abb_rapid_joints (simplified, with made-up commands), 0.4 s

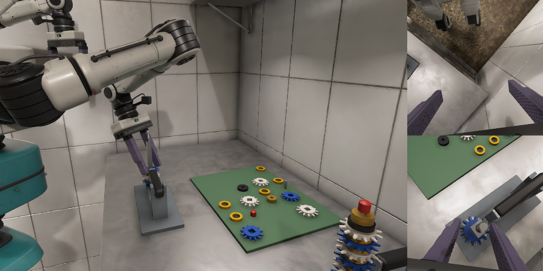R joints 113 33 -123 119 94 -89 -9, 373 -245 946, -2 -42 -91, -100 4 0, 56. L joints 126 26 -94 87 122 -103 64, 427 107 1200, 0 0 -100, 0 100 0, 128. Torso joints 390. Base. Camera -247 -697 1272, 88 38 -29, 39 -92 -1
T_ROB_R: MoveAbsJ [112.8,33.3,-122.8,118.6,94.3,-88.8,-8.7], v10, fine, tool0;
T_ROB_R: g_MoveTo 56.1;
T_ROB_L: MoveAbsJ [125.9,26.1,-94.2,87.3,122.0,-102.8,63.8], v10, fine, tool0;
T_ROB_L: g_MoveTo 128.0;
Set_torso [389.8];
Set_base [0.0,0.0,0.0];

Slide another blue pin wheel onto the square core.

T_ROB_R: g_MoveTo 71.1;
